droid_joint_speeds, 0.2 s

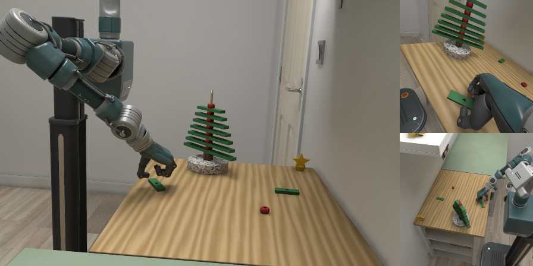R joints 52 112 -94 133 113 -18 -31, 266 -287 26, -12 25 -96, 89 45 0, 22, tips 17 21 107, 17 73 108, 7 44 74, -10 41 66, -21 39 59. Torso joints 628. Base. Camera 439 -1417 409, -4 98 -21, 100 5 5

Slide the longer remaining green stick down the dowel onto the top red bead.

[0.00, 0.00, 0.00, 0.00, 0.00, 0.00, 0.00, 0.77, 0.000, 0.000, 0.000, 0.000, 0.000, 0.000, 0.000, 0.000, 0.000, 0.000, 0.000, 0.000, 0.000, 0.000, 0.000, 0.000, 0.000, 0.000, 0.00]
